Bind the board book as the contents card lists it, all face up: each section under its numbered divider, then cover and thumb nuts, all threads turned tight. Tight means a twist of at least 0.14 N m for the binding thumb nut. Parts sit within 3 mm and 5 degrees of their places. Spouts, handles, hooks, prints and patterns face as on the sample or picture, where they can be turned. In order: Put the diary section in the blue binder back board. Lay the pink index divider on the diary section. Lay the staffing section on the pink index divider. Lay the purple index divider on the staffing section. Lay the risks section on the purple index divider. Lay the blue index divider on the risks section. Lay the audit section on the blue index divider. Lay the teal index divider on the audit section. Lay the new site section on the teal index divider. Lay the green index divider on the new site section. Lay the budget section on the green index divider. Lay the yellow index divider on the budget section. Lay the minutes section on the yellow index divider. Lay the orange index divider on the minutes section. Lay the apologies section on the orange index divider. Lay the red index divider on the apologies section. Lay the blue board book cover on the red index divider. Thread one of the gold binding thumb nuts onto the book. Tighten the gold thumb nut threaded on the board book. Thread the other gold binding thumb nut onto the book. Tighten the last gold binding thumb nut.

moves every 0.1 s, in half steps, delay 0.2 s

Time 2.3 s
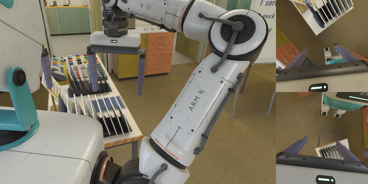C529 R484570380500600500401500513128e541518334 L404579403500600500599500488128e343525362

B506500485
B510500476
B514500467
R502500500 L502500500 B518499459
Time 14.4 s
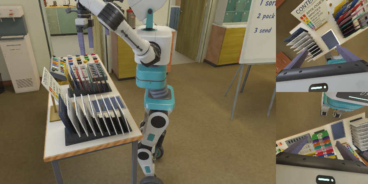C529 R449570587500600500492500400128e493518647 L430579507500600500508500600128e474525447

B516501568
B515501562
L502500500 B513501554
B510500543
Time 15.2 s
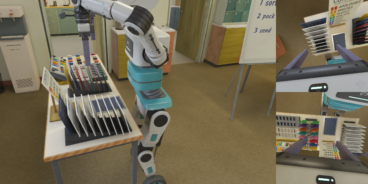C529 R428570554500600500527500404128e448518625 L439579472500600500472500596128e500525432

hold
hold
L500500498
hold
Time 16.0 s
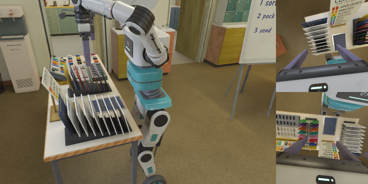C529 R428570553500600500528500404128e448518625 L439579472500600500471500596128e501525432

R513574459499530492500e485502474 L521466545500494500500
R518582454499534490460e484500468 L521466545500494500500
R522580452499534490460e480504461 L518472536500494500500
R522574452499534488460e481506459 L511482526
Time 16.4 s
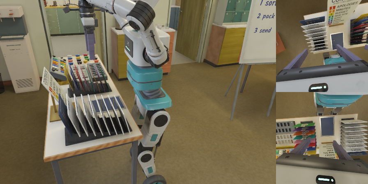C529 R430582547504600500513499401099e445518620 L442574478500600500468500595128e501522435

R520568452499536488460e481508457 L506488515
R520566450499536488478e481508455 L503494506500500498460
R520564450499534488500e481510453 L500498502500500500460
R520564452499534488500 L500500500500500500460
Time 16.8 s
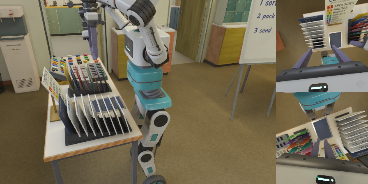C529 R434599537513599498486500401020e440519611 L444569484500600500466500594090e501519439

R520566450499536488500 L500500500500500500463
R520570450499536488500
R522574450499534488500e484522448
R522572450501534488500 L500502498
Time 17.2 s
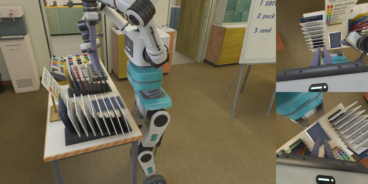C529 R440616524523597494457504410018e436523600 L444568485500600500466500594013e501518439

R520566450501536490500
R516554448499536490500 L500500500
R514540447499534488500
R513524445499534488500
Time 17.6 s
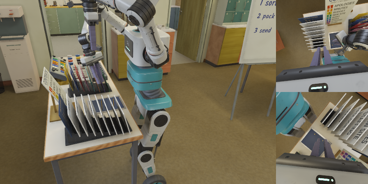C529 R445631513529595488435510425018e432528587 L444569485500600500466500594013e501519439

R509510443499536490500
R507498440499536490500
R507492442499534488500e507504473
R504492450499530490500
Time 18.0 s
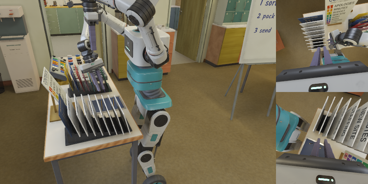C529 R447636500533592480418517446018e431533579 L444569485500600500466500594013e501518439

R503496460499524492500
R505508472499516494500
R508522485498510498500
R511540495
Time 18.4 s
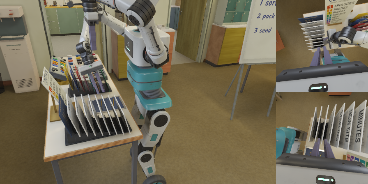C529 R448634491535590473410523462018e432535573 L444569485500600500466500594013e501518439

R512550501500502500500
R510542503
R507528505
R504512502
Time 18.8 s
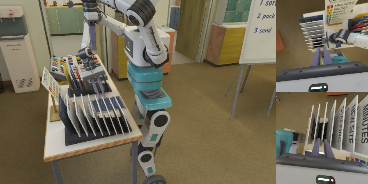C529 R450644489534589471409524467018e431539570 L444569485500600500466500594013e501518439

hold
R500500500
hold
R498500500500500500482
hold
R500500500
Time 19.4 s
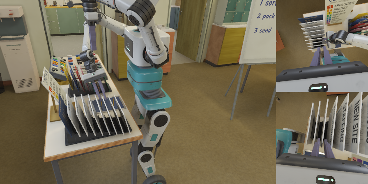C529 R451646490534589471409524467018e430540569 L444569485500600500466500594013e501518439

hold
hold
hold
R498498500
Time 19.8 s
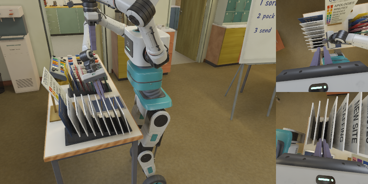C529 R451646490534589471409524467005e430540569 L444569485500600500466500594013e501518439

R496486498
R492470497
R490458497498500500500
R490450499496500498500
R487456505493502491500e492490533
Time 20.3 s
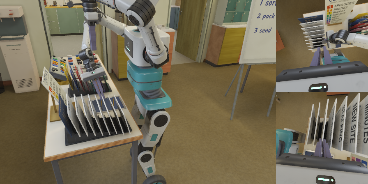C529 R451644489534589471409524467004e431539570 L444569485500600500466500594013e501518439

R485466510488502486500e476508547
R478468517482504480500
R471468527481508474500
R462464534481512472500
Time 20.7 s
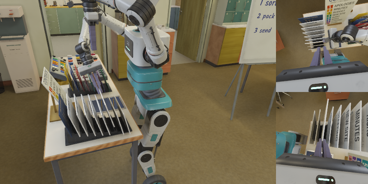C529 R447633490539585466410527466004e428537578 L445569485500600500466500594013e501518439

R455462537481514472500
R453460541483516472500
R456460545487518472500
R468464547489520473500
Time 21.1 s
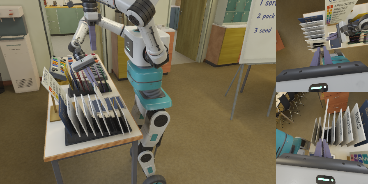C529 R439625497552570450414541469004e420547598 L444569485500600500466500594013e501518439

R484470546491520471500e507520577
R505478545491520471500
R525486545491520473500
R539492545493520471500
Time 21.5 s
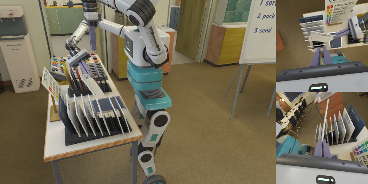C529 R432618506556555437420554476004e419554616 L444569485500600500466500594013e501518439

R549494544493520471500
R553496545491520471500
R555498547491520471500
R555502547493520471500
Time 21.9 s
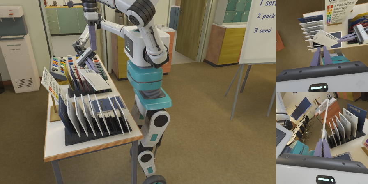C529 R440615517554536424432572485004e424561635 L444569485500600500466500594013e501518439

R553504547493520471500
R549512548493520473500
R547520548493520473500e576556570 Le500500500
R543532545493522473500e579554560
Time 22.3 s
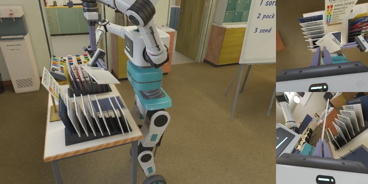C529 R450615527547521415445583491004e436571653 L444569485500600500466500594013e501518439

R537546543495522475500e573540547
R531560540497522477500e555526531
R524570537497524477500
R516578536499524476500
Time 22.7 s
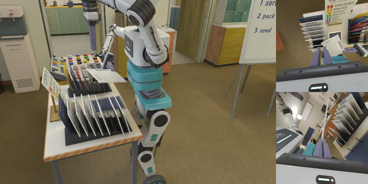C529 R461622538533507406465593494004e453582667 L444569485500600500466500594013e501518439

R508584535499524476500
R498588530501526478500
R491588525500524480500
R486580518500520482500
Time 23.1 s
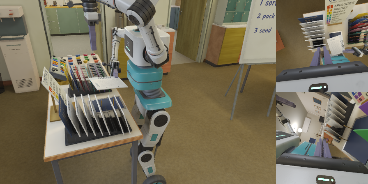C529 R465639547514500401482598497004e457588669 L444569485500600500466500594013e501518439

R484566514502516486500
R489546509503510492500
R494528503
R498512500500502498500
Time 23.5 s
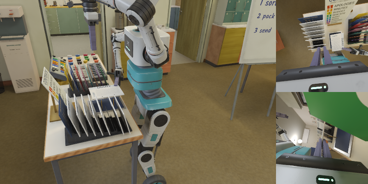C529 R462656551497499400496600499004e455598665 L444569485500600500466500594013e501518439

hold
hold
hold
R500502500
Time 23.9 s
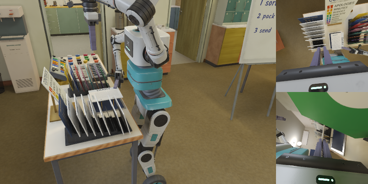C529 R461660552495500400498600500004e454600663 L444569485500600500466500594013e501518439

R502504498498500500500
R502504498
R500504500
R500506500
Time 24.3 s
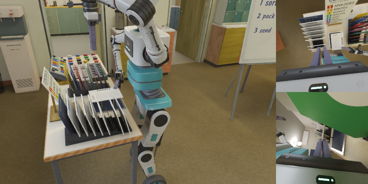C529 R461661551495499400498600499004e454601663 L444569485500600500466500594013e501518439

R500506500
R500508500
R500510500
R500512500504500502500
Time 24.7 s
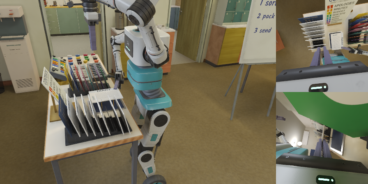C529 R461662551495499400498600499004e454602663 L444569485500600500466500594013e501518439

R500512500508500503500
R500516500511500505500
R498518498515500506500
R500518498515500506500
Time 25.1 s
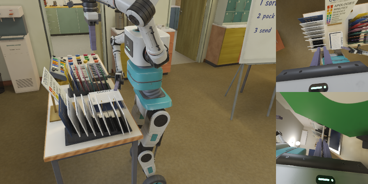C529 R462665551495503400496600503004e454603662 L444569485500600500466500594013e501518439

R502520498515500506500
R502518498515500506500
R500516498513500506500
R500512498510500503500
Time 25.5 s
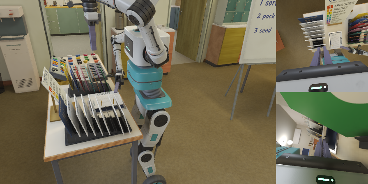C529 R462669551494515401492598516004e455601664 L444569485500600500466500594013e501518439

R502508498506500503500
hold
hold
R500500500
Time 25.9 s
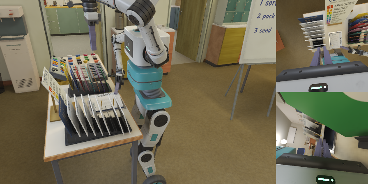C529 R462671551494521403489597522004e456600664 L444569485500600500466500594013e501518439

hold
R500500500500500500514
hold
hold
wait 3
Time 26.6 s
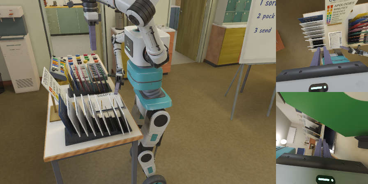C529 R462672551494522403489597522008e456600664 L444569485500600500466500594013e501518439

R500502500502500500500
R500506502506500499500
R499512508508500499500
R496516518510500499500
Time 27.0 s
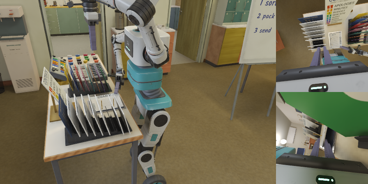C529 R462672551494522403489597523018e456600665 L444569485500600500466500594013e501518439

R495516528512500499500
R496510536
R496498536502498500500
R502478516500492502500
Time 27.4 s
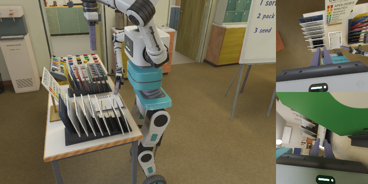C529 R461675554494530405490595530018e457597666 L444569485500600500466500594013e501518439

R509456493498486504500
R519434472495478505500
R525416459495470509500
R524408453495466511500
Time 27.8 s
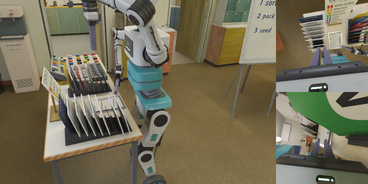C529 R462670558499530405486595530018e460591669 L444569485500600500466500594013e501518439

R522408454495466511500
R516412464495466511500
R509418477499466512500
R495428493500466514500
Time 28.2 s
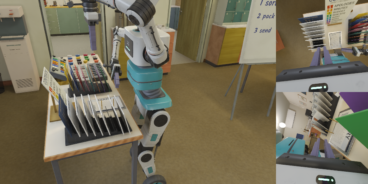C529 R467650548520527406472594521018e460585670 L444569485500600500466500594013e501518439

R481440508504468517500
R467452520506470519500
R454460531508470521500
R439468535508472521500
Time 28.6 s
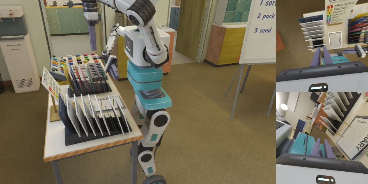C529 R466634546540532414457589513018e457580669 L444569485500600500466500594013e501518439

R429476538507474523500
R419480541507474523500
R410484542509474523500
R404486541509476525500
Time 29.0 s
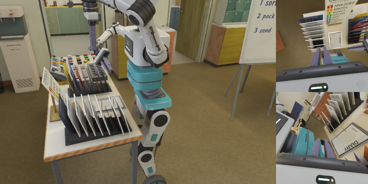C529 R453627554551545426440580507018e453577667 L444569485500600500466500594013e501518439

R402488541507476525500
R402490543507478523500
R400492542509478525500
R402494545509478525500
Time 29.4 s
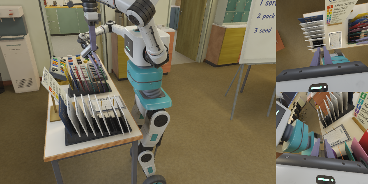C529 R432623563554559440426567499018e444573661 L444569485500600500466500594013e501518439

R403498549509478525500
R409504555509476527500e468476462
R418510561511476527500e478476469
R430516566511476527500e485484478
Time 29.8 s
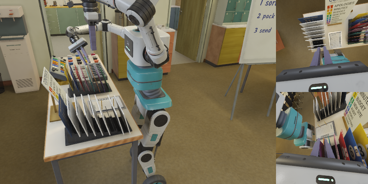C529 R410621574550572453415552490018e435569652 L444569485500600500466500594013e501518439

R439524569511476527500
R451530569511476526500
R462534564509478523500
R476540549506484517500
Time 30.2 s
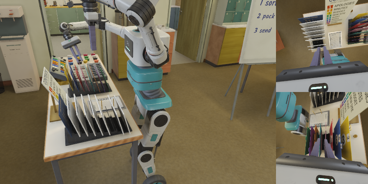C529 R395623586543583465410537478018e431566647 L444569485500600500466500594013e501519439

R490544533505492511500
R502552518503496506500
R511554507
R510542503
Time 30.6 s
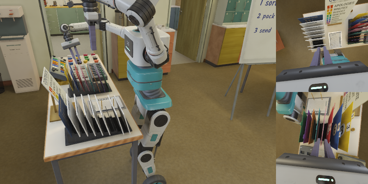C529 R388632599534591476409525467018e432568649 L444569485500600500466500594013e501519439

R506526503
R504512500
hold
hold
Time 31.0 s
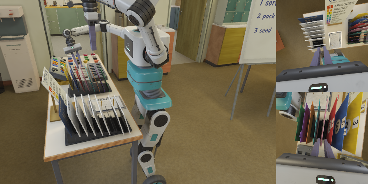C529 R389642601533592477409524466018e434571651 L444569485500600500466500594013e501519439

hold
R500500500500500500482
hold
hold
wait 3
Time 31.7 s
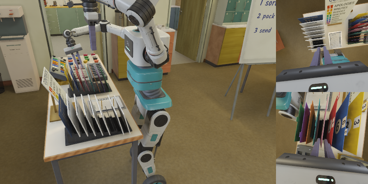C529 R390642600533592477409524466018e434571651 L444569485500600500466500594013e501519439

R496492500
R494478497
R490456497498502500500
R488434499
